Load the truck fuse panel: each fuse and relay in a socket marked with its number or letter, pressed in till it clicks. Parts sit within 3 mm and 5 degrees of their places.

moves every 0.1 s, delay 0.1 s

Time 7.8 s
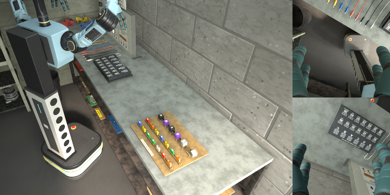C540 R455649616500600500415499553112t519434631i519566631m481566631r481434631e454615541 L339647695500600500585500447112t519566631i519434631m481434631r481566631e272618668

R504521503505514508500e504509491
R504530505507520511500e505513487
R502538507509526515500e507518484
R499545509510531519500e509524481
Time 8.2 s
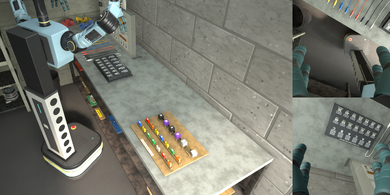C540 R456657617491599507426488566112t519434631i519566631m481566631r481434631e456619538 L339647695500600500585500447112t519566631i519434631m481434631r481566631e272618668

R494551511510536523500e510529480
R487555514510540529500e510534479
R479554516509543534500e510540479
R471547518506544540500e511548479
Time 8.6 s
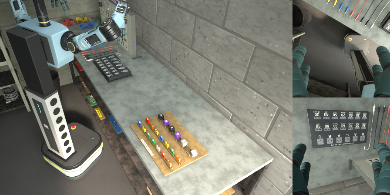C540 R453674622470592526466464587112t519434631i519566631m481566631r481434631e459629531 L339647695500600500585500447112t519566631i519434631m481434631r481566631e272618668

R465532517503540543500e511556482
R462512514500531542500e510558488
R463493510497518537500e511558498
R464479506495506530500
